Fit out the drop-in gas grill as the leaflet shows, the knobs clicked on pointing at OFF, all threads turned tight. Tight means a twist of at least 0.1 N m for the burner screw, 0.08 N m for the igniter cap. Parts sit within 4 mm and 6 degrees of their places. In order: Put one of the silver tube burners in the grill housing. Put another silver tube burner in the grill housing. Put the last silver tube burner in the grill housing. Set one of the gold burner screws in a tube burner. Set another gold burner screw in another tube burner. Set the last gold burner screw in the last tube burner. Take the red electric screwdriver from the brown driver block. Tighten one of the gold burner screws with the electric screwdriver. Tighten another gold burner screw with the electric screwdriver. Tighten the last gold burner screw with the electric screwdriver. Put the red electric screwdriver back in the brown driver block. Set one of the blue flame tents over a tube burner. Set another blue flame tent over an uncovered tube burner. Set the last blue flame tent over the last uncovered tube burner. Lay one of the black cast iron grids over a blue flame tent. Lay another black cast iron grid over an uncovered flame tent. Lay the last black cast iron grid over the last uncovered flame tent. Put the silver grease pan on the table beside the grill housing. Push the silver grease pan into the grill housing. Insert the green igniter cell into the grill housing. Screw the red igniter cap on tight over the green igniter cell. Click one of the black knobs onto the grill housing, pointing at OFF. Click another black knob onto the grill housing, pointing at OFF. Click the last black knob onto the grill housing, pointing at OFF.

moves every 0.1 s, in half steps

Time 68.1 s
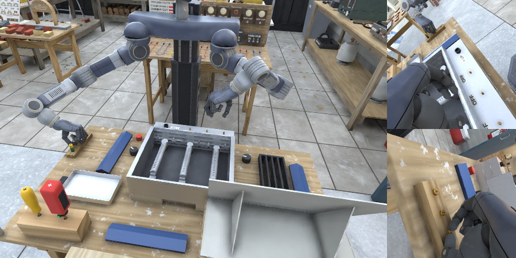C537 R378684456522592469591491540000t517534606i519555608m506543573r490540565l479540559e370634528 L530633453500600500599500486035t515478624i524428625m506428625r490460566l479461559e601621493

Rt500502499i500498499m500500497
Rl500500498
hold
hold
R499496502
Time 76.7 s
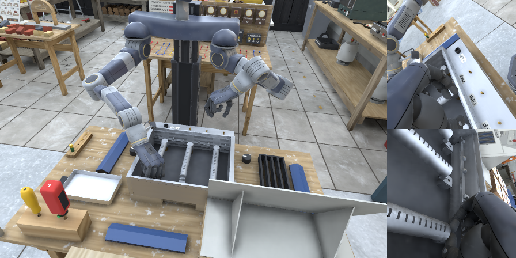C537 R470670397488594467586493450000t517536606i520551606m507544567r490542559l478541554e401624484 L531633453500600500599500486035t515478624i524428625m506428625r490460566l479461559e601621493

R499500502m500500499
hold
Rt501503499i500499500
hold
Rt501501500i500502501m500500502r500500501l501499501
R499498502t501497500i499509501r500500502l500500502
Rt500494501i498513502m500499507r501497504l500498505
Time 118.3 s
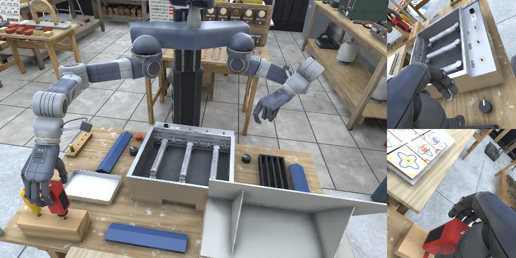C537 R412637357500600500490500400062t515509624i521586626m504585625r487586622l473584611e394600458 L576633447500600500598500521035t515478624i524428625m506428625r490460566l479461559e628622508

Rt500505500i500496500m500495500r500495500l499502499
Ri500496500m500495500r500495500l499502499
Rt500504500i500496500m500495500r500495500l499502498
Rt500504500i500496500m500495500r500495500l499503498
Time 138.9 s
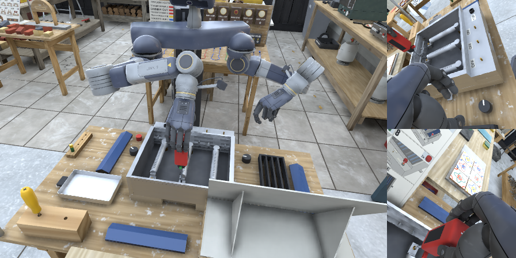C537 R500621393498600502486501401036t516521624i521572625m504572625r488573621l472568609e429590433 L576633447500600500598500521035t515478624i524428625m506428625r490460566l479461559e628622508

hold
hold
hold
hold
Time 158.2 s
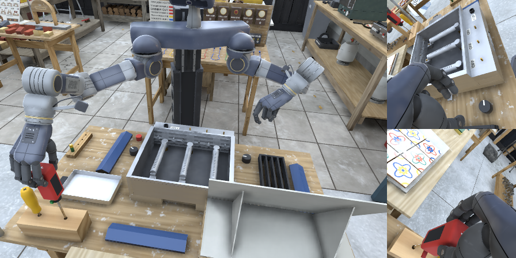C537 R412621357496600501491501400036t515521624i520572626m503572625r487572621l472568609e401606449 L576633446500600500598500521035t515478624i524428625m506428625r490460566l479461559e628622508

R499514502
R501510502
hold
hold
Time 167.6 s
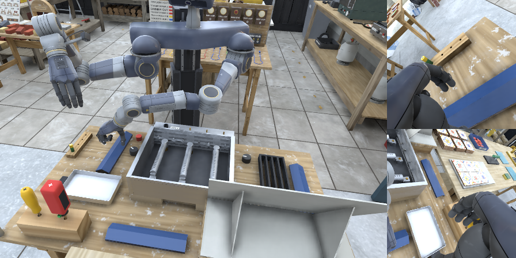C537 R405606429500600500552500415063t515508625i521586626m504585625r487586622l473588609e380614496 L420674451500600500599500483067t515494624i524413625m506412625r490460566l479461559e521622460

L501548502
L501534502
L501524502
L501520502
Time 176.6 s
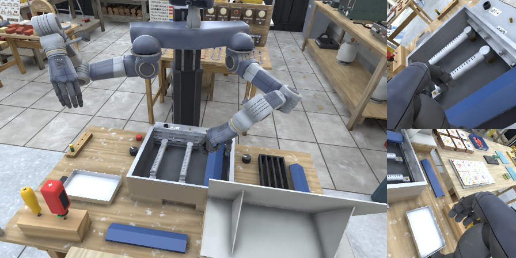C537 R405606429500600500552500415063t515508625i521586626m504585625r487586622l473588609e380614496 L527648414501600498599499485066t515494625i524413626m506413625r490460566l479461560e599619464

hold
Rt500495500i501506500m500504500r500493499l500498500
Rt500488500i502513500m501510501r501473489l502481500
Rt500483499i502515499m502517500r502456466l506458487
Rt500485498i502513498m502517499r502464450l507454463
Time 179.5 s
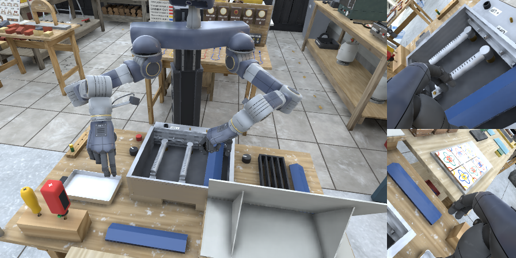C537 R444639384500600501517501401074t515502624i524591625m506591625r490540566l479539560e392621464 L527648414501600498599499485066t515494625i524413626m506413625r490460566l479461560e599619464

R558546437498516499500e543506441
R556546436498516499500
R557546434498518499500
R557548434499518502500
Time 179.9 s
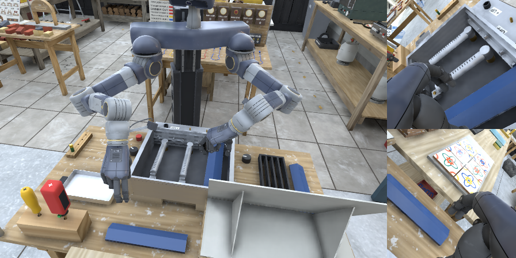C537 R455648371500600501506501400074t515502624i524591625m506591625r490540566l479539560e402622452 L527648414501600498599499485066t515494625i524413626m506413625r490460566l479461560e599619464

R558548437499516502500
R558548437498516499500e567502449
R553550440498518499500e568500454
R541558453498518501500
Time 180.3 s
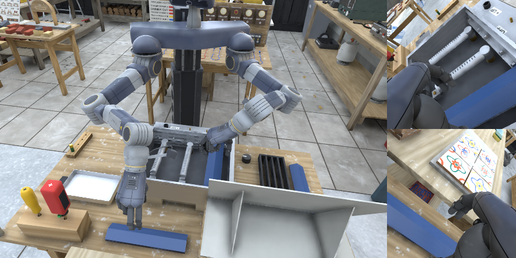C537 R469661355500600501492501400074t515502624i524591625m506591625r490540566l479539560e417623440 L527648414501600498599499485066t515494625i524413626m506413625r490460566l479461560e599619464

R527564468498516499500
R512540485
R502512499
hold
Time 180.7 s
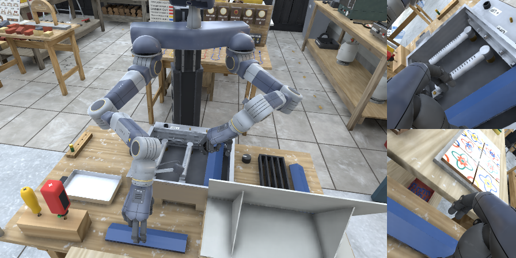C537 R472668352500600500487500401074t515502624i524591625m506591625r490540566l479539560e423626438 L527648414501600498599499485066t515494625i524413626m506413625r490460566l479461560e599619464

hold
hold
hold
R499528502
R499554502
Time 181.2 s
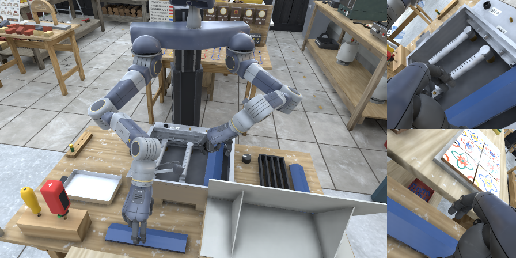C537 R471669352500600500487500401074t515502624i524591625m506591625r490540566l479539560e423627438 L527648414501600498599499485066t515494625i524413626m506413625r490460566l479461560e599619464

R499560502e509524504
R499554502e507518504
R499546502
R501536502
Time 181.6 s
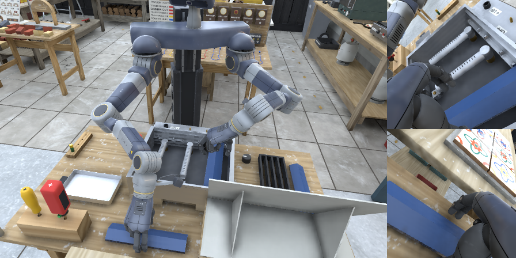C537 R471682352500600500487501401074t515502624i524591625m506591625r490540566l479539560e424632440 L527648414501600498599499485066t515494625i524413626m506413625r490460566l479461560e599619464

R499518502
hold
hold
hold
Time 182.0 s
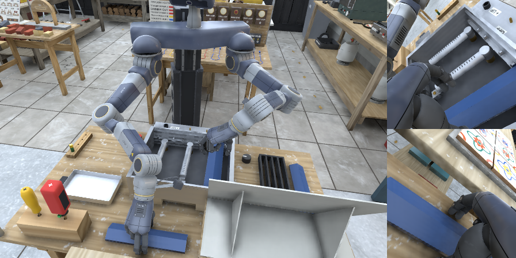C537 R471685352500600499487499401074t515502624i524591625m506591625r490540566l479539560e425633440 L527648414501600498599499485066t515494625i524413626m506413625r490460566l479461560e599619464

R501504504502502501500t500506500i500495500m500495501
hold
Rt500506500i500495500
R499504504t500506500i500495500m500495500
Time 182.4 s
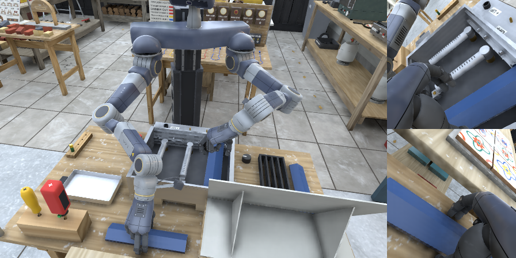C537 R471685351500600499486499401067t515507624i523586625m506590625r490540566l479539560e425633440 L527648414501600498599499485066t515494625i524413626m506413625r490460566l479461560e599619464

Ri500495500
Rt500505500i500495500m500499500
Rt500505500i500495500m500501500
Rt500505500i500495500
Rt500505500i500495500
Rt500503500i500499500m500498500
Rt501509500i500496500m500494500r500500498l500500498
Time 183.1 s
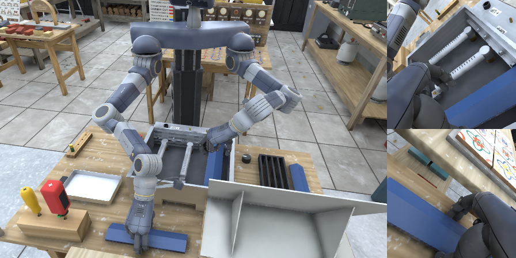C537 R471685352500600500486500401060t515511624i524581625m506589625r490540566l479539560e425633440 L527648414501600498599499485066t515494625i524413626m506413625r490460566l479461560e599619464

Rt501516498i499492499m500491499r500500497l500500497
Rt501518498i499491499
Rt501518498i499488499m500494499r500500497l501500497
Rt501518498i499487499m500494500r500500497
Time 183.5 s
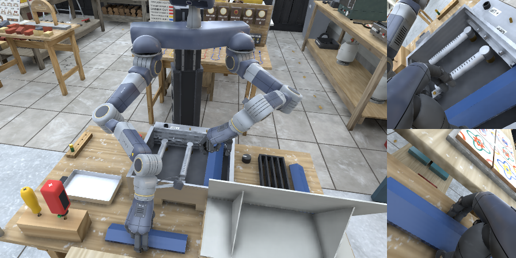C537 R471685352500600500486500401054t515514624i524582625m506583624r490540563l479539557e425633440 L527648414501600498599499485066t515494625i524413626m506413625r490460566l479461560e599619464

Rr500500497l501501498
Rr500500497l500500498
R499482504500498500500 L499488502
R499444504500496500500r500501497l500500498 L499470502
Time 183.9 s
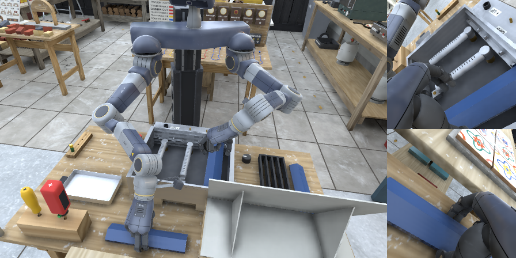C537 R471684352500600500487500401053t515514624i524581626m506582625r491540560l479539554e424633440 L527647414501600499599499485066t515494625i524413626m506413625r490460566l479461560e599619463

R500404500500492500500e489456487 L499468502
R501388502500484500500e487446486 L501482504
R499386510500478500500m500494499r499501498l500501499e484450492
R497390520500476500500e478454498
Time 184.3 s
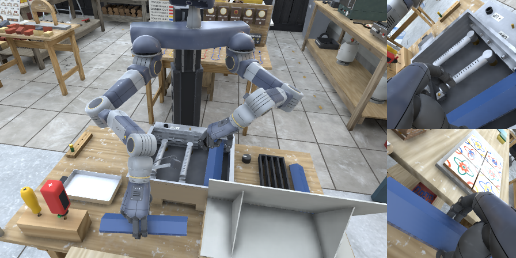C537 R471662352500600500498500400053t514514624i524581626m506582625r490541557l479540552e420623439 L527643414501600498599499485066t515494625i524413626m506413625r490460566l479461560e599616463

R488408536500476500500
R480434559500476500500r500502499l500501499
R476460576500478500500
R474480584500482500500e445512545
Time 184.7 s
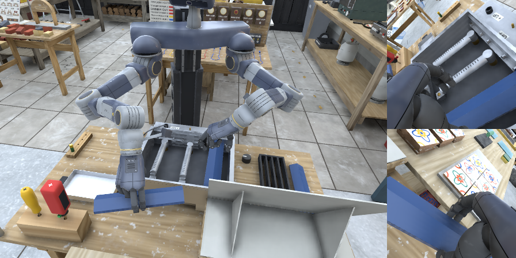C537 R467647364500600499516499401053t514514624i524581626m506582625r490543556l478541551e410620444 L527643414501600499599499485066t515494625i524413626m506413625r490460566l479461560e599616463

R473492588502482501500e447516550
R473496588502482501500e450520555
R473498586502484499500e454520558
R473498588502484499500e459522560
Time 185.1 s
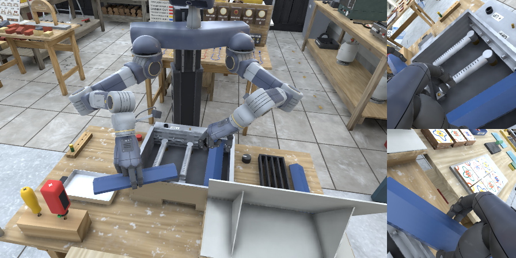C537 R461646380500600499527499404053t514514624i524581626m506582625r490543556l478541551e398624457 L527643414501600499599499485066t515494625i524413626m506413625r490460566l479461560e599616463

R473496588502482501500e463522563
R473496588502482501500t503518498e466522566
R473498588502484501500e470522568
R473498586501484498500e475522572
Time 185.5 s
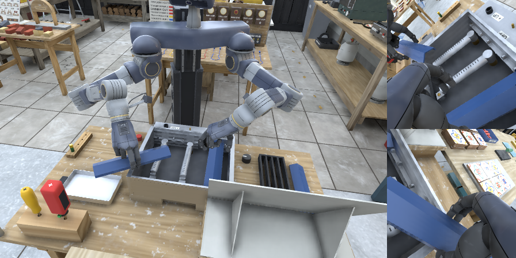C537 R455646399499600500540500408053t515514624i524581626m506582625r490543556l478541551e390629472 L527643414501600499599499485066t515494625i524413626m506413625r490460566l479461560e599616463

R473498586502482499500e478524575
R473496588502482501500e484522575
R480496569500486500500e492518560
R491498533
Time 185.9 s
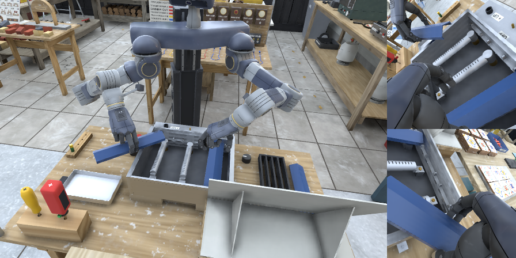C537 R448645419499600499552499415053t516513625i524581626m506582625r490543556l478541551e387634488 L527643414501600498599499485066t515494625i524413626m506413625r490460566l479461560e599616463

hold
hold
hold
L501498504 B500503500
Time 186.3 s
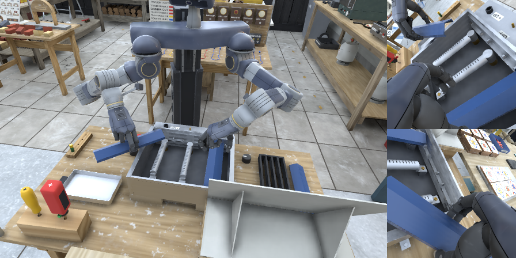C537 R448646419500600500553500415053t516513625i524581626m506582625r490543556l478541551e387634489 L527643414501600499599499485066t515494625i524413626m506413625r490460566l479461560e599616463

B499512500
B498524500
B498536500
B498547500
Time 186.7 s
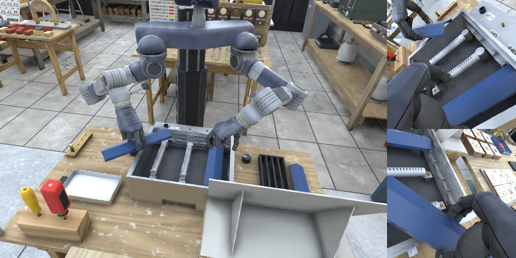C537 R457646422500600500553500415053t516513625i524581626m506582625r490543556l478541551e396634491 L536643416501600499599499485066t515494625i524413626m506413625r490460566l479461560e608616466

B497555500
B496560500
Rt501518497 B496562499
B497561499
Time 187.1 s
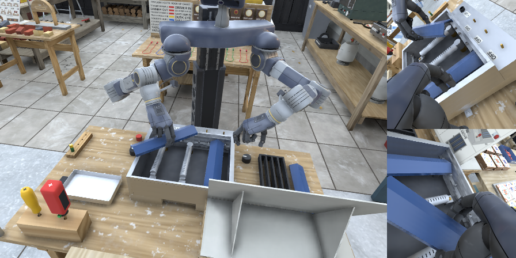C537 R483645429500600500552500415053t516513625i524581626m506582625r490543556l478541551e421634498 L562643423501600499599499485066t515494625i524413626m506413625r490460566l479461560e633616472

B497558500
B497553500
B497545500
B498534500
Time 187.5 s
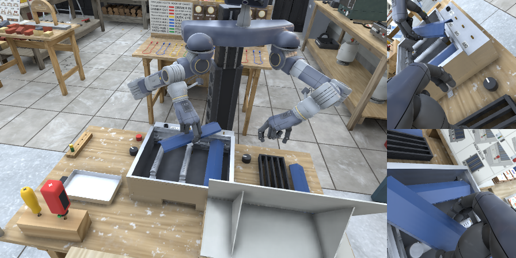C537 R506645435500600500552500415053t515514625i524581626m506582625r490543556l478541551e444634504 L585643429500600498599499485066t515494625i524413626m506413625r490460566l479461560e656616478

B499522500
B499510500
hold
hold
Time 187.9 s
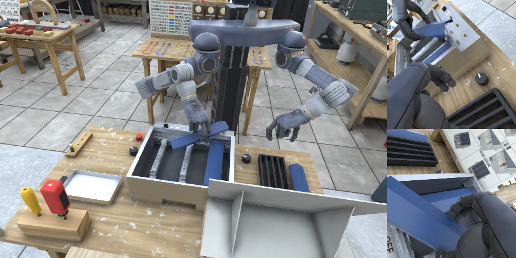C537 R512645437499600500552500415053t515514625i524581626m506582625r490543556l478541551e450634506 L591643431500600498599500485066t515494625i524413626m506413625r490460566l479461560e662616480

hold
hold
hold
hold
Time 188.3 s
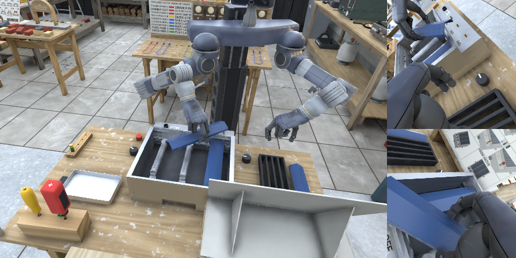C537 R511645437500600500552500415053t515514625i524581626m506582625r490543556l478541551e450634506 L590643431501600499599499485066t515494625i524413626m506413625r490460566l479461560e662616480

hold
hold
R477496494500484500500 L533500523
R455492484500468500500 L565502544
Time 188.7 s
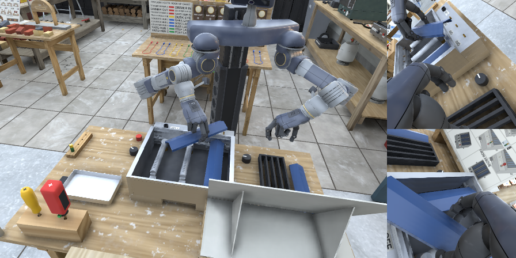C537 R509646436500600500557500418053t515514625i524581626m506582625r490543556l478541551e450635507 L592643433501600498599499485066t515494625i524413626m506413625r490460566l479461560e664617481

R447490482500464500500 L575502551e557520552
R447492482500464500500 L575502551502500501500e552514553
R445494479500464500500 L574504550e549514556
R445494479500464500500 L572504550
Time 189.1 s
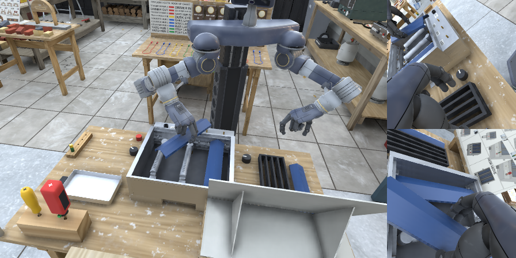C537 R497644431500600500577500436053t515514624i524581626m506582625r490543556l478541551e449633506 L609644444500600499599500485066t515494625i524413626m506413625r490460566l479461560e676621494

R447492482500464500500 L574502550
R447492482499464502500 L574502550502500501500
R447492482498464501500 L574502550e532512560
R447494482499464502500 L574502549e536494565
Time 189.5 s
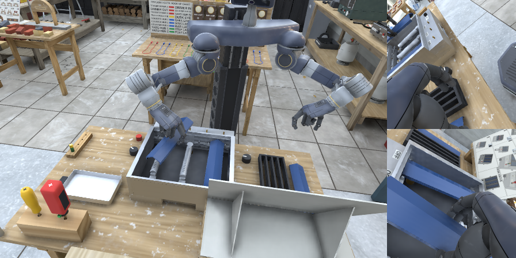C537 R484643426500600500592499460053t515514624i524581626m506582625r490543556l478541551e449629500 L625645454500600499599500486066t515494625i524413626m506413625r490460566l479461560e684625508

R449498482499464502500 L574504549e535484569
R455506484500466500500 L568504547502500501500e530480566
R466530489500476500500 L542502530e517482538
R477548492499486502500 Le505496512
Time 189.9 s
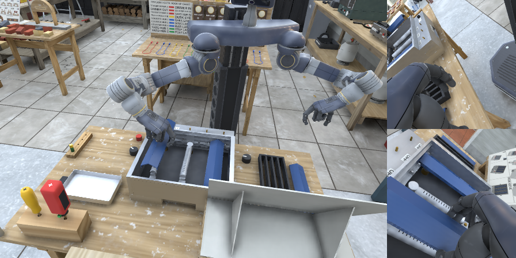C537 R475645423501600500598499481053t515514624i524581626m506582625r490543556l478541551e450625493 L638645463500600500599500486066t515494625i524413626m506413625r490460566l479461560e690622521

R486536496
L499498502
hold
hold
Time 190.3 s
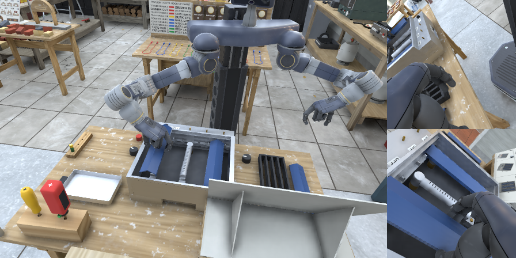C537 R472652421500600500599500486053t515514624i524581626m506582625r490543556l478541551e451626493 L638645463500600500599500485066t515494625i524413626m506413625r490460566l479461560e690622521

hold
hold
L499500502
L499502502
hold
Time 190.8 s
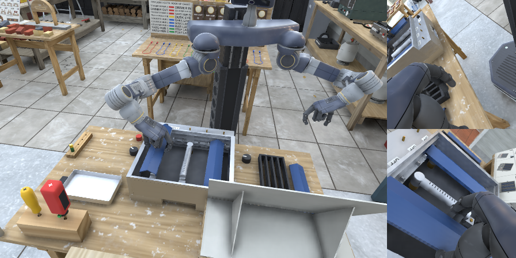C537 R473651422500600500599500485053t515514624i524581626m506582625r490543556l478541551e451626493 L638646463500600500599500486066t515494625i524413626m506413625r490460566l479461560e690622521

hold
hold
R501502502494500498500
R502506501488500499500
R501512502486500498500
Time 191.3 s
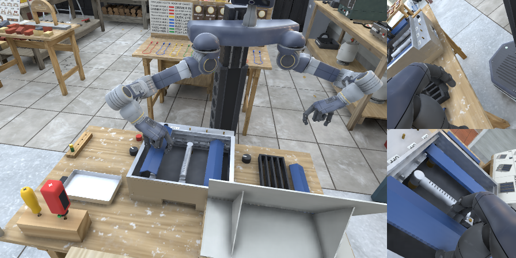C537 R473652421500600497599499485053t515514624i524581626m506582625r490543556l478541551e451628494 L638646463500600500599500486066t515494625i524413626m506413625r490460566l479461560e690622521

R501514504490500499500
R502508507
R501504511
R502512509504500499500e499500502
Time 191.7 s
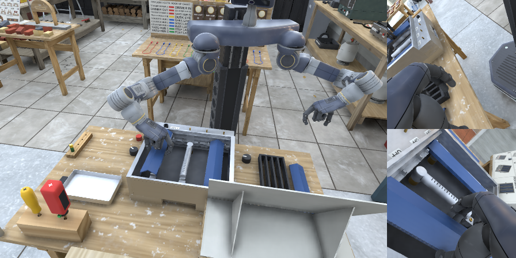C537 R473655422501600491599498485053t515514624i524581626m506582625r490543556l478541551e451631497 L638646463500600500599500486066t515494625i524413626m506413625r490460566l479461560e690622521

R501522502511500499500e503496490
R502526499511500499500e504498485
R501524498506500500500
R500518500
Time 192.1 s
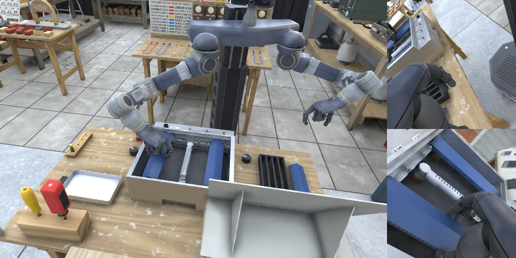C537 R473661422501600498599498485053t515514624i524581626m506582625r490543556l478541551e452631496 L638646463500600500599500486066t515494625i524413626m506413625r490460566l479461560e690622521

R501512502
R501506502
hold
hold
Rt500509499i500494499m500497499
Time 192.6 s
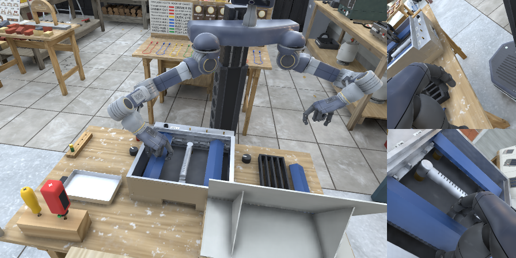C537 R473663422501600498599499485054t515513624i524582626m507582625r490543556l478541551e452632496 L638646463500600500599500486066t515494625i524413626m506413625r490460566l479461560e690622521

Rt500501500i500500501m500499500
Rt500499500i500502500m500502500
Rt500497500i500503500m500503500
Rt500496500i500503500m500504500
R501500502t500494500i500505500m500504500r500499502l500499501
Ri500503500m500502500r500497503l501497503
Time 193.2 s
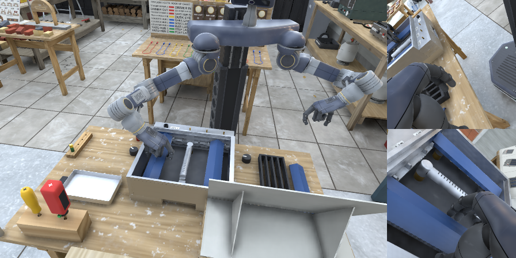C537 R473663422501600498599498485065t515508624i524587626m507587625r490542557l478541551e452632496 L638646463500600500599500486066t515494625i524413626m506413625r490460566l479461560e690622521

Rr500499505l501498505
Rt500499500r500499504
hold
R499488502r500500502l500500502
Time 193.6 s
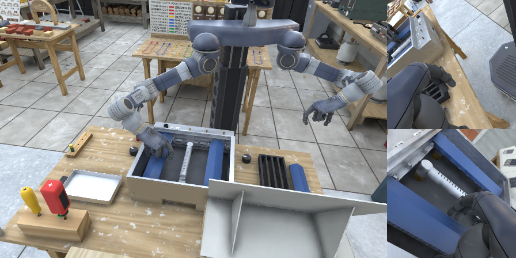C537 R473663422501600498599498485066t515506624i524587626m507587625r490541561l479539556e452632496 L638646463500600500599500486066t515494625i524413626m506413625r490460566l479461560e690622521

R499466502r500500502
R499444502r500500502l500500502
R501426502r500500502
R501434502r500500502l500500502e493466488
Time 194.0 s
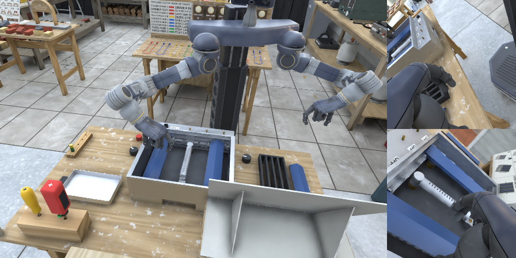C537 R473650422501600497599498485067t515506624i524588626m507587625r490541564l478539558e451628494 L638646463500600500599500486066t515494625i524413626m506413625r490460566l479461560e690622521

R501468502r500500502e495478495
hold
Rr500499501
R499500502
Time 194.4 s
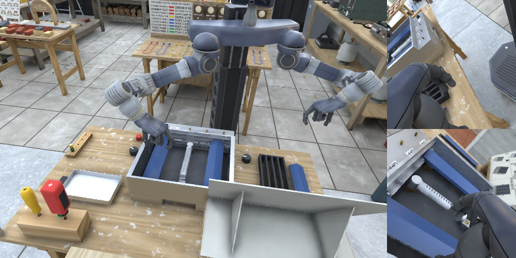C537 R473648422501600498599498485067t515506624i524588626m507587625r490541566l478539559e450625493 L638646463500600500599500486066t515494625i524413626m506413625r490460566l479461560e690622521

hold
R508498502t500496500i500504500m500504500
R547496496
R587496490
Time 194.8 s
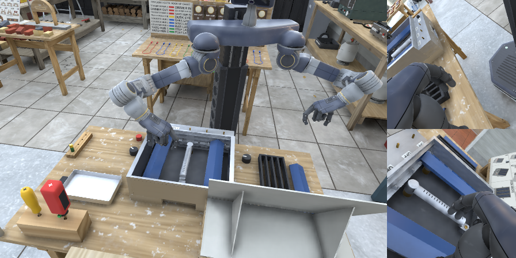C537 R477648421501600498599498485072t515503625i524590626m507590625r490540566l478539559e451626493 L638645463500600500599500486066t515494625i524413626m506413625r490460566l479461560e690622521

R604496488e513508474
R606494489
R606494491500500500500
R606494491
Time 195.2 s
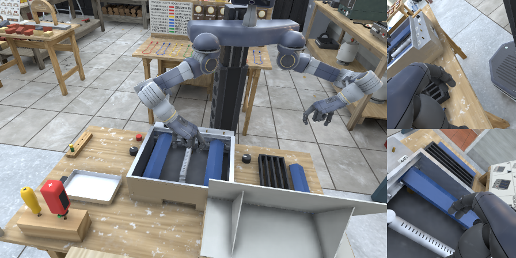C537 R503647418501600498599499485074t515502624i524591626m507591625r490540566l478539559e454628486 L638646463500600500599500486066t515494625i524413626m506413625r490460566l479461560e690622521

R606496489e526498455
R606496489e527492453
R604494488500500500500e532492450
R604494488e539492446
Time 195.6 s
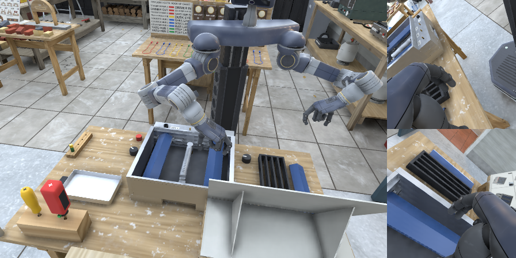C537 R524646416500600499599500485074t515502624i524591626m507591625r490540566l478539559e461627476 L638646463500600500599500486066t515494625i524413626m506413625r490460566l479461560e690622521

R606494489e540490449 L499498502
R604496490
R604496490
R604494488
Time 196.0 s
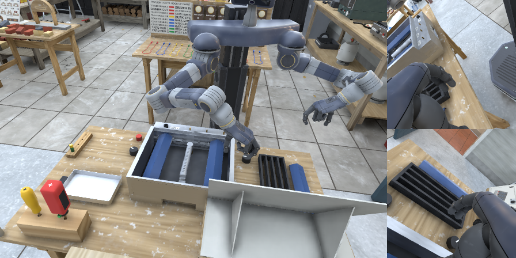C537 R551645412500600499599500485074t515502624i524591626m507591625r490540566l478539559e471624464 L638645463500600500599500486066t515494625i524413626m506413625r490460566l479461560e690622521

R604494488e561480450
R604494490e564476453
R604496490500500500500e572480455
R604496488e579482459
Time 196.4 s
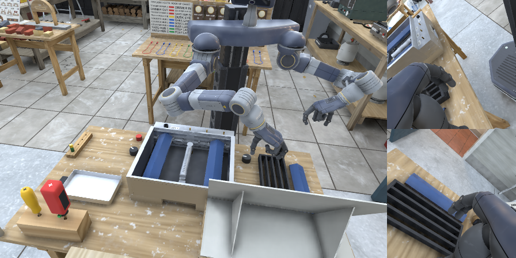C537 R574645410500600500599500485074t515502624i524591626m507591625r490540566l478539559e486620453 L638646463500600500599500486066t515494625i524413626m506413625r490460566l479461560e690622521

R604494488e582478464
R602494490
R602496490
R602500490
